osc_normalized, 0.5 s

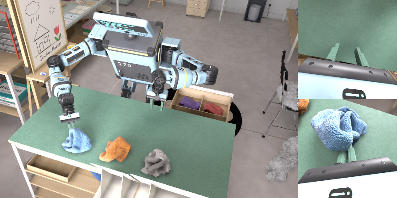R 661 -177 819, 50 35 -79, 58 -81 0, 7. L 439 268 968, 1 1 -100, -2 -100 -1, 48. Base. Camera 1647 536 2019, -75 -20 -63, -28 96 4

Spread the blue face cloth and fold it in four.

[-0.235, -0.157, 0.079, 0.004, 0.005, 0.001, 0.87, 0.000, 0.000, 0.000, 0.000, 0.000, 0.000, 0.12, 0.000, 0.000, 0.000]
